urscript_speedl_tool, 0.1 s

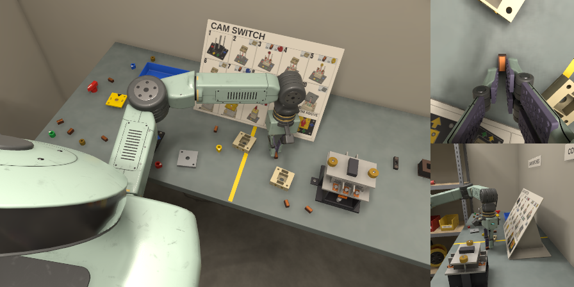R 210 859 620, 0 100 -5, -99 0 -11, 10. Base. Camera 885, 2 80 59, 100 -2 0

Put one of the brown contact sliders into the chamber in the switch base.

speedl(in_tool([-0.016, 0.073, -0.135, 0.00, 0.00, 0.00]), a=5)
rq_move(237)
set_base([0.000, 0.000, 0.00])
